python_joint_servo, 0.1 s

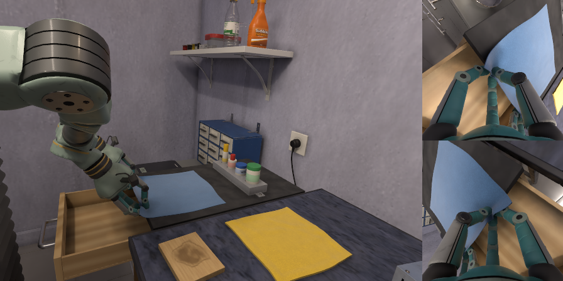R joints 99 18 -128 117 -161 79 96, 532 -78 160, 59 0 -81, -81 -1 -59, 3, tips 0 -10 148, 8 5 147, -8 5 148. L joints 98 17 -128 116 -161 81 95, 534 79 160, 59 2 -80, 80 -1 59, 7, tips 0 6 148, 11 -8 148, -12 -8 148. Torso joints 257. Base. Camera 405 -667 529, 46 84 -28, 88 -47 7
right.servo_j([1.719, 0.309, -2.235, 2.034, -2.815, 1.382, 1.676])
right.gripper.move(0.003)
right.move_thumb(0.000, -0.010, 0.148)
right.move_index(0.008, 0.005, 0.147)
right.move_middle(-0.008, 0.005, 0.148)
left.servo_j([1.714, 0.299, -2.226, 2.022, -2.811, 1.414, 1.650])
left.gripper.move(0.007)
left.move_thumb(0.000, 0.006, 0.148)
left.move_index(0.011, -0.008, 0.148)
left.move_middle(-0.012, -0.008, 0.148)
torso.move(0.257)
base.move(0.000, 0.000, 0.000)

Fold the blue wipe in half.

right.servo_j([1.721, 0.310, -2.235, 2.036, -2.813, 1.383, 1.676])
right.gripper.move(0.000)
right.move_thumb(0.000, -0.004, 0.146)
right.move_index(0.002, 0.001, 0.147)
right.move_middle(-0.001, 0.000, 0.147)
left.gripper.move(0.000)
left.move_thumb(0.000, 0.000, 0.147)
left.move_index(0.005, -0.003, 0.147)
left.move_middle(-0.005, -0.003, 0.147)
